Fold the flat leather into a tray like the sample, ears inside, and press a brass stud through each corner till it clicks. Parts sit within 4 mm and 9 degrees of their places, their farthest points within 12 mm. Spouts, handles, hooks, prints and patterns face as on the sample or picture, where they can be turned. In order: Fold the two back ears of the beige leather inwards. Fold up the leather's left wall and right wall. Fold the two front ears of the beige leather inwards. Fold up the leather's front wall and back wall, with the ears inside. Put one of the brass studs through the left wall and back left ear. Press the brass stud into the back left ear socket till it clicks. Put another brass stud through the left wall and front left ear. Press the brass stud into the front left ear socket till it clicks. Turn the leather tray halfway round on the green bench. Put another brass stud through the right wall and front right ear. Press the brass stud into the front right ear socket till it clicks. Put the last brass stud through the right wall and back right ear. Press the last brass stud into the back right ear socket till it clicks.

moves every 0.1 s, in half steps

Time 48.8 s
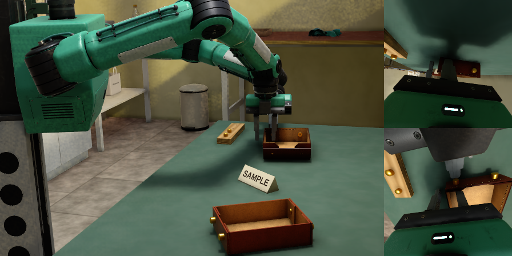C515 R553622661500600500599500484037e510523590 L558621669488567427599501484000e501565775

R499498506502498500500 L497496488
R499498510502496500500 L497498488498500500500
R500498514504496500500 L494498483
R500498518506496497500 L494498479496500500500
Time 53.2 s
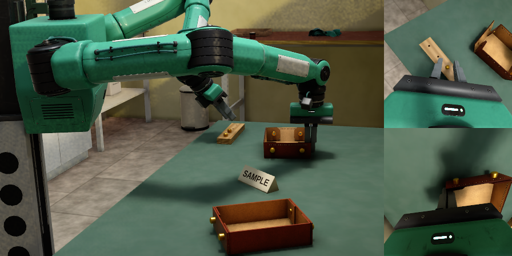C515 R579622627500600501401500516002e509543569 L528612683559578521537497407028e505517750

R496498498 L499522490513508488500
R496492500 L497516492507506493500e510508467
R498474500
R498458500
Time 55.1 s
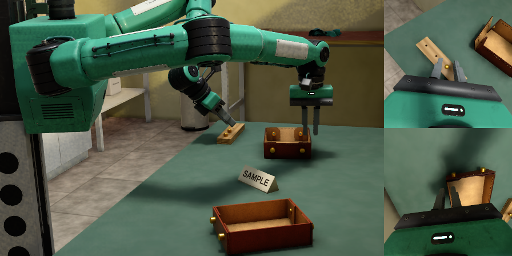C515 R579610627500600500401500516016e508537568 L528615682563575522534500406028e507518744

R501494522500572500500 L498506500500500500497
R501494530498590500500 L498510502
R503494530498596500500e509488539 L498510502
R503494530500598500500 L498510500
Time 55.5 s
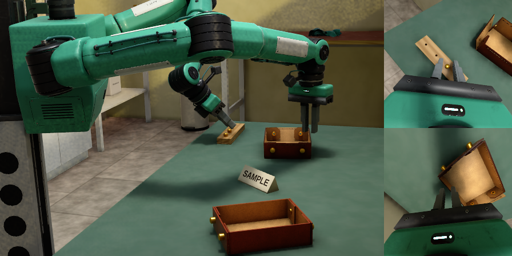C515 R580609631500600500421500561016e509535573 L528616683563575522534500406025e508520743

R503492530500600500500 L498510500
R501494530500600500500 L498508500
R502496532498602500500 L498506500
R503498530498602500500 L498504500
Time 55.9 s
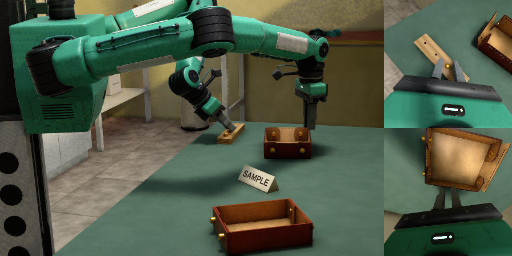C515 R581608639500600500490500600016e511532580 L528619682563575522534500406025e509521743

R503498530498600500505 L498504500
R503498530500598498500e505492540
R501500530500598498503 L496502500
R501500530500602500500
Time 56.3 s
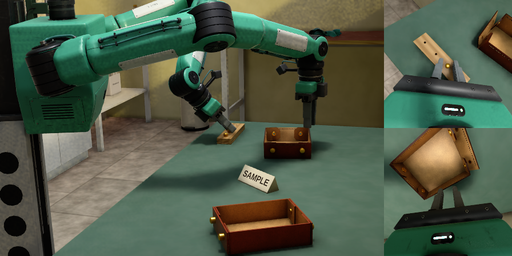C515 R582608645500600500558500581024e511530587 L528620683563575522534500406025e509522743

R501502530498602500503
R503502530498600500500
R503502530500598500503
R501502526500592500500
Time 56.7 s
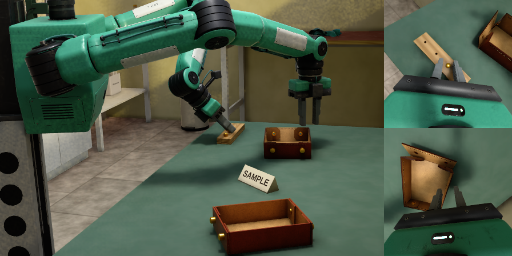C515 R583609651500600500598500522030e512530595 L528620683563575522534500406025e509522743

R501502522498580500500
R499500512500548500500
hold
R498498498500502500500
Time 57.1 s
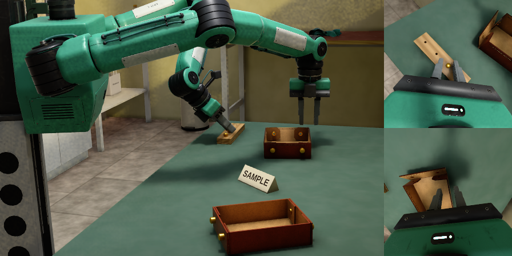C515 R584610655500600500599500484030e512530599 L528620683563575522534500406025e509522743

hold
hold
L498500500500500500475
hold
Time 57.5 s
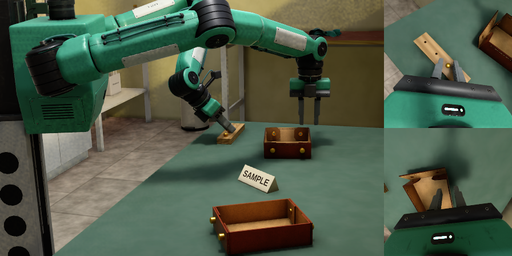C515 R584609655500600500599500484030e512530599 L528620683563575522534500406021e509522743

L498498498
hold
R498498500 L498496498
R498502502 L498488500
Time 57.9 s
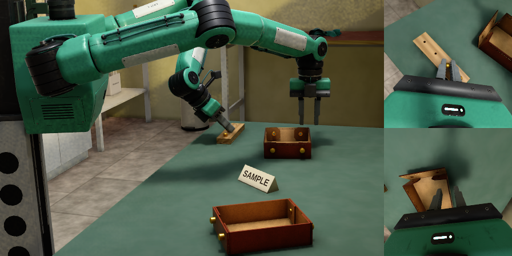C515 R584610655500600500599500484030e512530599 L528620683562575522534500406011e509522742

R498508504 L498476500
R498518504 L498464504498498500500e487474514
R498522504500500500496 L501454510493494505500e480466535
R498524504 L505448526480486518500
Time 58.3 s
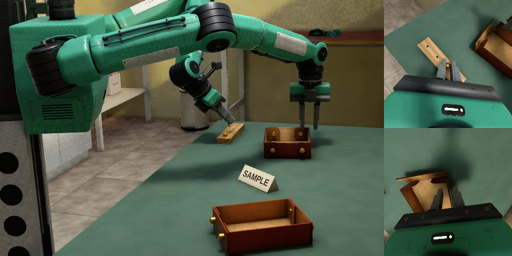C515 R584614655499600500599501484026e513532600 L528612684560577521536497407011e506517746

R498524502500500498497 L511450541465476530500
R498526502 L525468545454470537500
R498524500500500500496 L540488536452470538500
R500520498 L558498517452470540500
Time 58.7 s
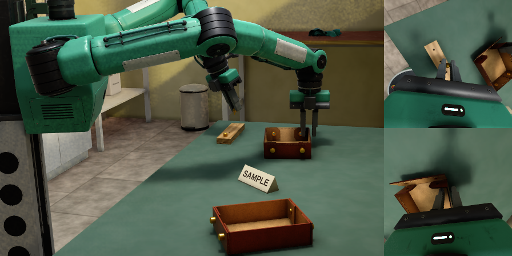C515 R584619656500600500599500484019e513535601 L535607692533594503558482420011e497520772

R500516498500500500495 L572500498452468540500
R498512496 L584500474452468538500e512558513
R496508496500500500495 L590500455452468538500
R498502496 L590498441454470538500
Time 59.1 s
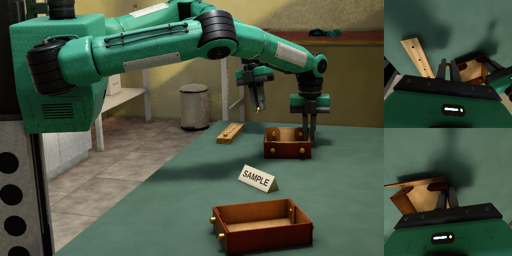C515 R584622656500600500599500484008e514537601 L553607686508596474580479444011e498532777

R498500498500500500492 L587498436452470538500
L580500443452468538500
L569508456452468538500
L561528471456470535500
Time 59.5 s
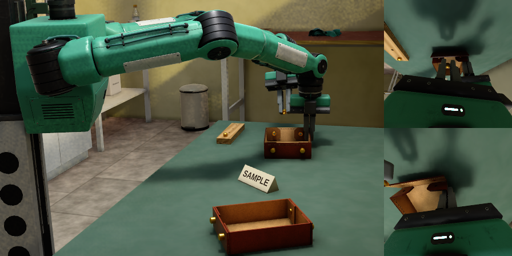C515 R584622656500600500599500484002e514537601 L569607676493584447593487467011e505548770

L554546480461474531500
L541548485470480524500
L527538489480486516500
L511520493489494509500
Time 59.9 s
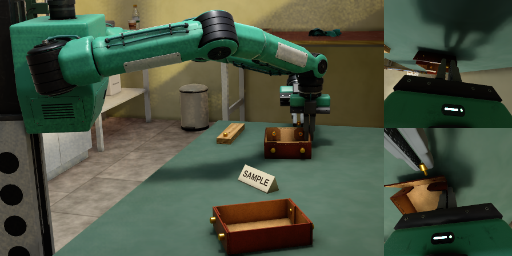C515 R584622656499600500599500484002e514537601 L579616674488567427599500484011e507563764

hold
L496500498
hold
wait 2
L498498496
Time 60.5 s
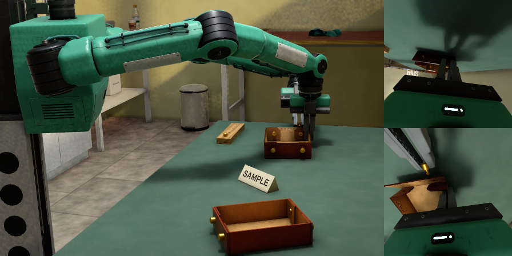C515 R584622656500600500599500484002e514537601 L579617674488567426599500484011e507565763

L497496494
hold
hold
hold
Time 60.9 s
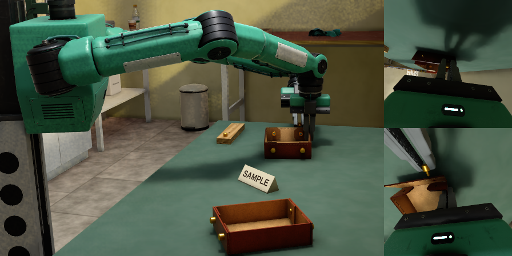C515 R584622656500600500599500484002e514537601 L579617673488567426599500484011e507564763

L498514496
L499528492502498500500
L498528486
L496514482
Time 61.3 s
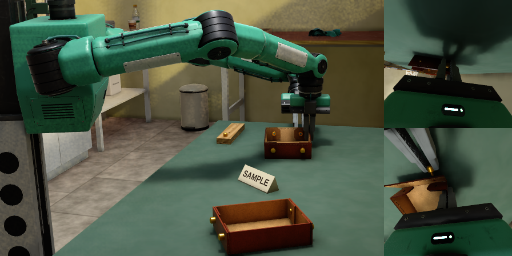C515 R584622656500600500599500484002e514537601 L579622671488567427599501485011e508567761

L496506484
L496500486
L497496488
L495492489
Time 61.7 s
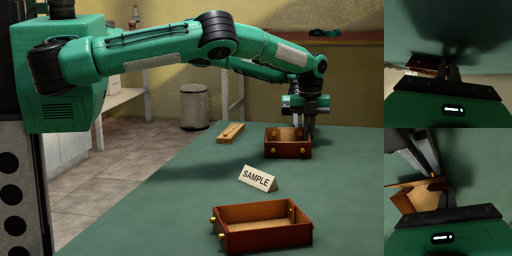C515 R584622656500600500599500484002e514537601 L579622669488567427599501485011e508567760

L495492489
L495492489
L497494488
L497494488
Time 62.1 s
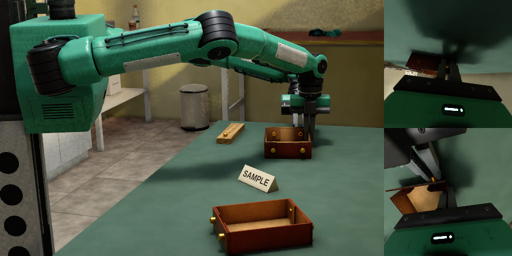C515 R584622656500600500599500484002e514537601 L578621666488567427599501485011e509566759

L495494489
L495496489
L497496488
L497498488
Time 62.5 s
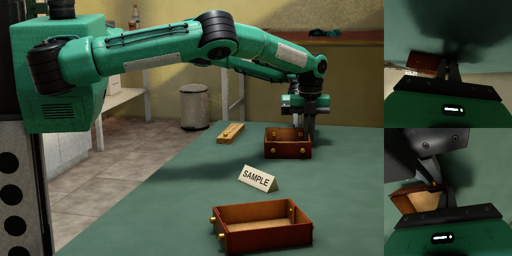C515 R584622656499600500599500484002e514537601 L578621664488567427599500485011e509566758

hold
hold
hold
L498498496500500500532
hold
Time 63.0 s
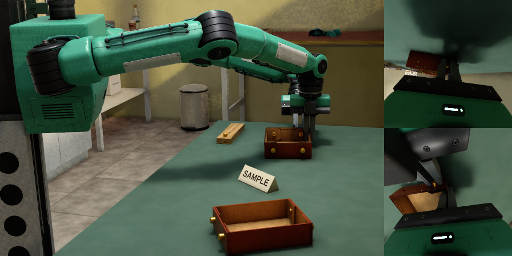C515 R584622656500600500599500484002e514537601 L578621664488567427599501485018e509566757

hold
hold
L496496500500492498500
L495496507500476498500
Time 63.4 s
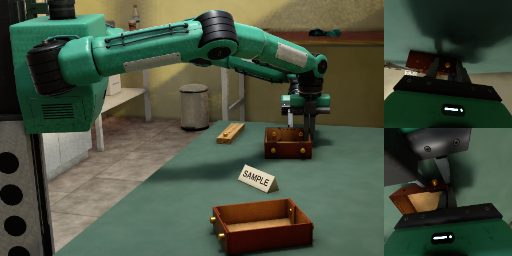C515 R584622656500600500599500484002e514537601 L578621664490567427599500486043e509566758

L491498511500464500500
L487498512500460500500
L479498508500468500500
L472498505
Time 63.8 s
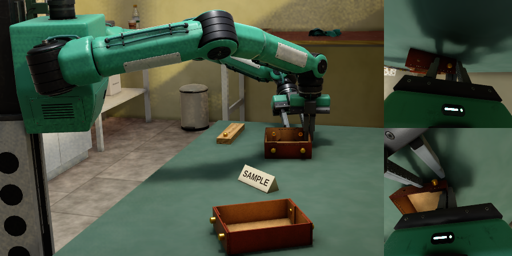C515 R584622656500600500599500485002e514537601 L576621666509568427599500512043e505561769

L472500501500500500500
L480500498500510500500
R498498498502502498535 L488500497500510500500
L494498499500506500500
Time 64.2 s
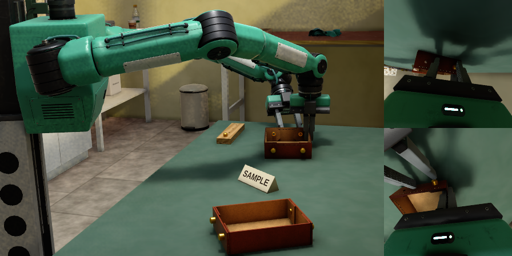C515 R584622656500600500599500484002e514537601 L572621667506567426600500509043e504561771

R498500498 L496498498
R498498498500500500500
hold
hold
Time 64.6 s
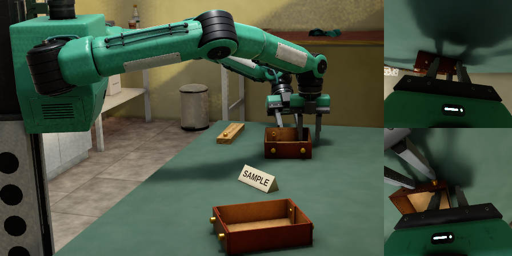C515 R584622656500600500599500484037e514537601 L572621667506567426600500508043e504562771

R498498500 L498498498500506500500
R498498504 L498498498500518500500
R499498506 L500498498500528500500
R499498506 L500498502500532500500
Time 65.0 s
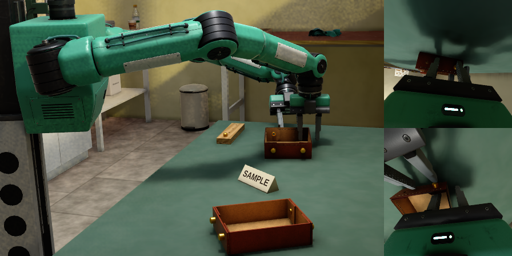C515 R584622657500600500599500484037e514537602 L572621667495567426600500494043e505564768

R499498506 L498498498500528500500
R499496510502502500500 L495496493500516500500
R499496512504504500500 L494496487498508500500
R498496518504504498500 L494496481
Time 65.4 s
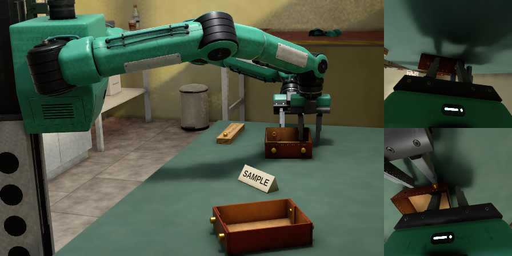C515 R585622657500600500599500483037e514538603 L572621667488567427599501484043e507566764

R499496522504504498500 L491496477498506500500
R499496526506506499500 L489496471496508498500
R497496529 L488496469
L488498467496506500500
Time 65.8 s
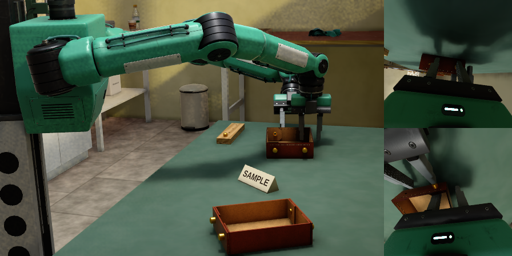C515 R585622657500600500598500481037e514538603 L572621668487567427599500483043e507566764

hold
hold
R495496531508504499500 L488496465496508500500
R496496533 L486496461494510501500
